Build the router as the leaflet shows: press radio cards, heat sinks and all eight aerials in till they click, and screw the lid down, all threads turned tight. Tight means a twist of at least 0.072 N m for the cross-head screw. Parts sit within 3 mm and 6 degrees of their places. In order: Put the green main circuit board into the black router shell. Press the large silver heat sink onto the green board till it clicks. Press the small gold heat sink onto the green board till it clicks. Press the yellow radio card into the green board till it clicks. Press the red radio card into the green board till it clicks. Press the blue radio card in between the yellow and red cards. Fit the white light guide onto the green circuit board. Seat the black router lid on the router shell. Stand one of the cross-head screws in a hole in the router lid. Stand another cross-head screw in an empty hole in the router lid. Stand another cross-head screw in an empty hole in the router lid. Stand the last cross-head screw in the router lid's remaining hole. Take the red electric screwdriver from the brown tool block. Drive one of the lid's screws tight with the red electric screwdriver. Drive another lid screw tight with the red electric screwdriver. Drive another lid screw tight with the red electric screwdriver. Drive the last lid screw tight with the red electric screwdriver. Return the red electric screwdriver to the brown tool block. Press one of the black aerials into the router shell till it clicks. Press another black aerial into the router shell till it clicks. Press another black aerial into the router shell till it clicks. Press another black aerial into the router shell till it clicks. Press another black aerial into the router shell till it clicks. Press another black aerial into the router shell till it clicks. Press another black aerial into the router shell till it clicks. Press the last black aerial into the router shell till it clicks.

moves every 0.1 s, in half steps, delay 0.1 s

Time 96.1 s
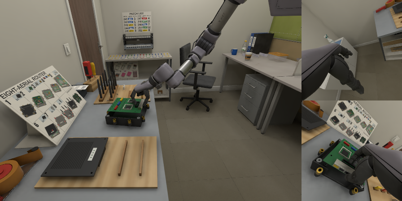C528 R484601440484599502403484516035t515520624i523570625m505570625r488542556l472539551e578535484 L624545278500600500583500556096t515512623i526394624m505394625r484394622l460398603e683545341

hold
R498522499
R496544499499502502500
R499552497
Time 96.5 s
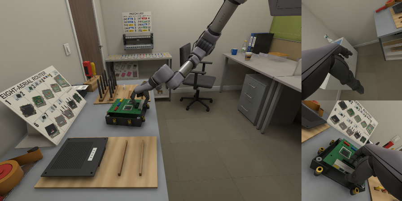C528 R484606439484599502403484516035t515520624i523570625m505570625r488542556l472539551e578537480 L624545278500600500583500556096t515512623i526395624m505394625r484394622l460398603e683545341

R500548500
R499542502
R500530500
R500514500
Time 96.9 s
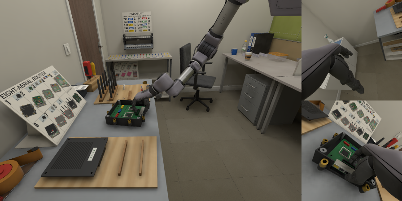C528 R484616439484599502403484517035t515520624i523570625m505570625r488542556l472539551e579540474 L624545278500600500583500556096t515512623i526394624m505394625r484394622l460398603e683545341

hold
Rt506536487r500501499l500501499
R500500500500500500500
hold
R500500500
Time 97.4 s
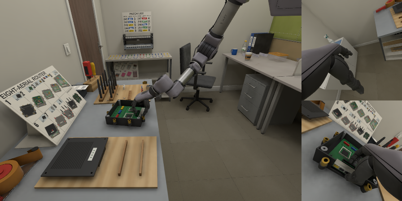C528 R484616439484599502403484516035t515521624i523570625m505571625r488543555l472540550e579540474 L624545278500600500583500556096t515512623i526395624m505394625r484394622l460398603e683545341

R500502500t504527492i499486496m500487496
Rt501510498i500495499m500496499
Rt500499500i500501500m500501500
hold
Rt500499500
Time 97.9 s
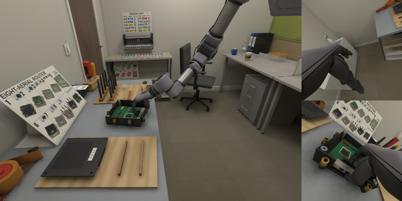C528 R484616439484599502403484516038t515519624i523572626m505572625r488543555l472540550e579540474 L623545278500600500583500556096t515512623i526394624m505394625r484394622l460398603e683545341

Rt500499500i500501500m500500499
Rt500497500i500502500m500502500
Rt500494500i501506500m500506500r500499503l500499503
Rm500505500r500497506l501498505
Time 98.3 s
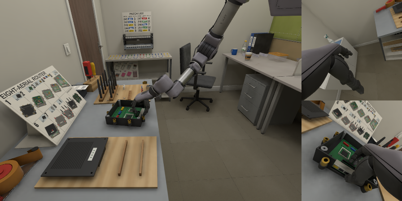C528 R484616439484599502403484516041t515518624i523574626m505574625r488543555l472540550e579540474 L624545278500600500583500556096t515512623i526394624m505394625r484394622l460398603e683545341

Ri500503500m500503500r500498507l501498506
R500496500t500501500r500498506l500499505
R500482500r500500505l500499504
R500466500
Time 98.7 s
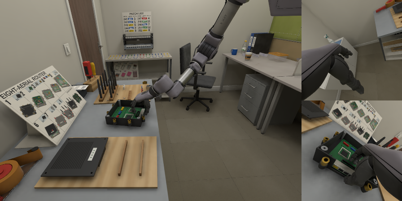C528 R484615439484599502403484517049t515514624i523578626m505578625r489540563l473538557e579540475 L624545278500600500583500556096t515512623i526394624m505394625r484394622l460398603e683545341

R497446501r500500502
R498432499l500500501
R500432500
R502438501t500501500
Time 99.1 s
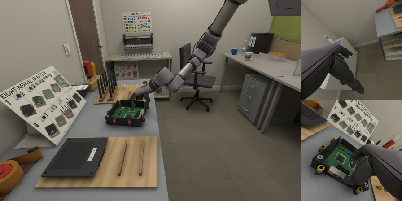C528 R484603439483599502403483517048t515515624i523578626m505578625r489540566l473537559e578535484 L623545278500600500583500556096t515512623i526394624m505394625r484394622l460398603e683545341

R500452500
R499466497
R501482498
hold
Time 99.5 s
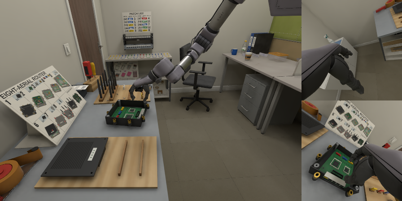C528 R484593439483599502403483517047t515516624i523578626m505578625r489540566l473537559e575532488 L623545278500600500583500556096t515512623i526395624m505394625r484394622l460398603e683545341

hold
R498500499
hold
hold
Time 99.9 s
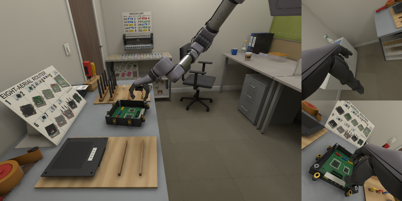C528 R484593439484599502403483517047t515516624i523578626m505578625r489540566l473537559e575532488 L624545278500600500583500556096t515512623i526395624m505394625r484394622l460398603e683545341

B501496496
B502485487
B503471474
B505457462
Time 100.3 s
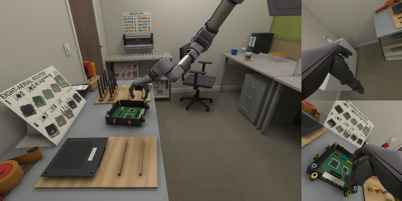C528 R482593445484599502403484519047t515516624i523578626m505578625r489540566l473537559e573532495 L617545280500600500585500553096t515512623i526395624m505394625r484394622l460398603e675545343

B505448453
B505445450
B505445451
B505452457
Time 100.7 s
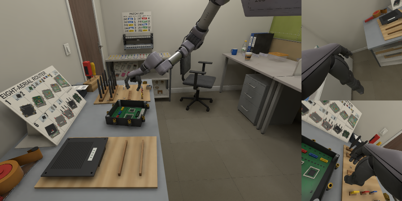C528 R469593483484599505407483533047t515516624i523578626m505578625r489540566l473537559e567531519 L580545301500600500591500541096t515512623i526394624m505394625r484394622l460398603e646545354

B504461465
B503475477
hold
hold
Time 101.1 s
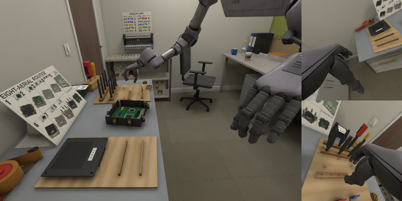C528 R464593509485599506410483541047t515516624i523578626m505578625r489540566l473537559e566531532 L557545317500600500595500532096t515512623i526394624m505394625r484394622l460398603e631545362

hold
R500500502500500500500
hold
R500500500
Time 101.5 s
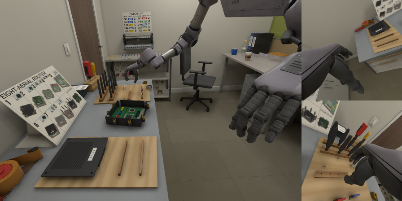C528 R465593508485599506410484541047t515516624i523578626m505578625r489540566l473537559e566531532 L558545316500600500595500532096t515512623i526394624m505394625r484394622l460398603e632545361

hold
hold
R510502513498516498500t500498500i500502500m500502500
R521504527498536496500t500497500i500503500m500503500
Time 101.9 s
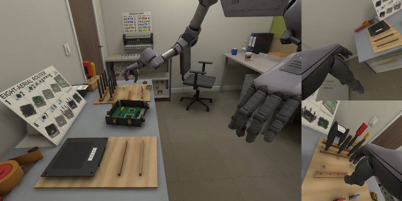C528 R465593508485599506411484542047t515516624i523578626m505578625r489540566l473537559e566531532 L558545316500600500595500532096t515512623i526394624m505394625r484394622l460398603e632545361

R533510540497560494500m500503500
R544516550493578491500i500502500
R565522562491586491500
R580524570493588493500
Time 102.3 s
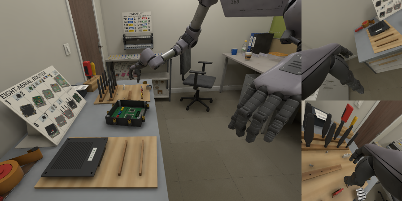C528 R474596517493600506440491580053t515513624i524581626m505581625r489540566l473537559e565533530 L558545315500600500595500532096t515512623i526395624m505394625r484394622l460398603e632545361

R582524568493588493500
R572520555491582495500
R551512541492562497500
R535506528496542498500
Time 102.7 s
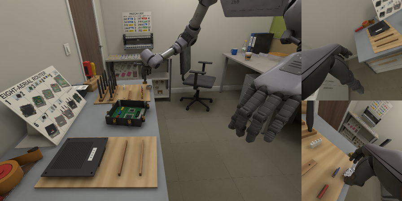C528 R490600531499600501498499600053t515513624i524581626m505581625r489540566l473537559e564528535 L558545316500600500595500532096t515512623i526394624m505394625r484394622l460398603e632545361

R518504514498522498500
hold
hold
hold
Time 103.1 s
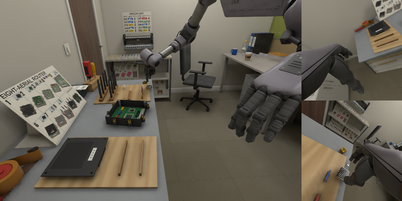C528 R493601533500600500512500599053t515513624i524581626m505581625r489540566l473537559e563527537 L558545316500600500595500532096t515512623i526394624m505394625r484394622l460398603e632545361

R494518497
R490538497
R491552495
R490556497
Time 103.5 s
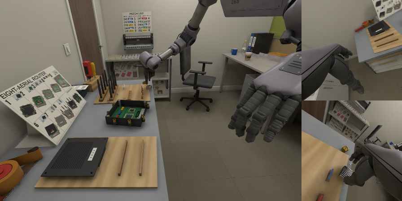C528 R492608533500600500512500599053t515513624i524581626m505581625r489540566l473537559e563532530 L558545316500600500595500532096t515512623i526394624m505394625r484394622l460398603e632545361

R494546497
R498532500502500500500t500502500i500498500m500499500
R500518500t500505500i500495499m500495500
R500506500i500495499
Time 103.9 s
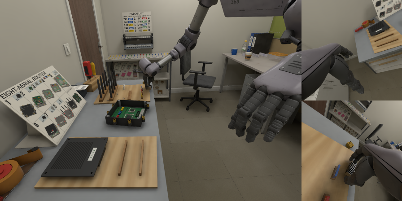C528 R491616532501600500512500599050t515515624i523579625m505580625r489540566l473537559e562537523 L558545316500600500595500532096t515512623i526395624m505394625r484394622l460398603e632545361

Rt500505500i500495500m500495500
Rt500504500i500496500m500495500
Ri500496500m500495500
Rt500503500i500496500m500495500
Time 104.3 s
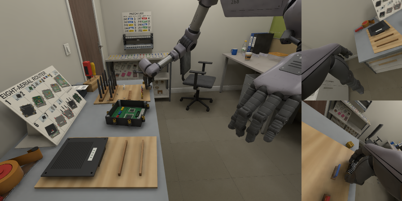C528 R491616532500600500512500599039t515520624i523574625m505573625r489540566l473537559e562537523 L558545316500600500595500532096t515512623i526395624m505394625r484394622l460398603e632545361

Rt500503500i500496500m500500501
Rt500499500m500501500
Rt501506499i500498500m500496499
Rt502520495i499492498m500489496r500500498l500500498
Rt502527493i499489497m500487495r500500497
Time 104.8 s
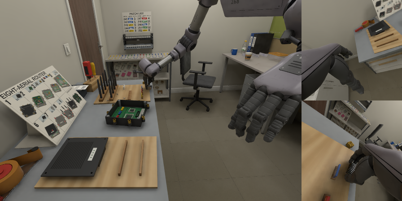C528 R491616532500600500512500599035t515521624i523571625m505571625r489540566l473537559e562537523 L558545316500600500595500532096t515512623i526395624m505394625r484394622l460398603e632545361

R500498500500498500500t502525494m500488496l500500497
R502490496500494500500t501524493i499490498m500484495r500500497
R505480489500488500500t501523493m500482494r500500497l500500498
R510476465500468500500t501524493m500481494l500500498
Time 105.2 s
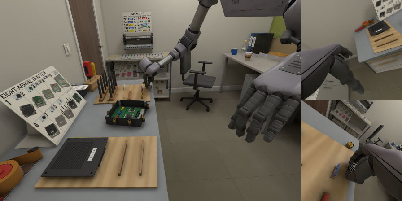C528 R492614531500600500507500600030t515525624i522566624m505573626r489540562l473537556e564536525 L558545316500600500595500532096t515512623i526394624m505394625r484394622l460398603e632545361

R516476437500448500500r500500497l500500498
R519474408498430498500t502526491m500481493l500500498
R513472391498418500500t502530489i499491497m500479492r500501497l500501498
R500470383500414502500t503533488i499489497m500478491l500501498
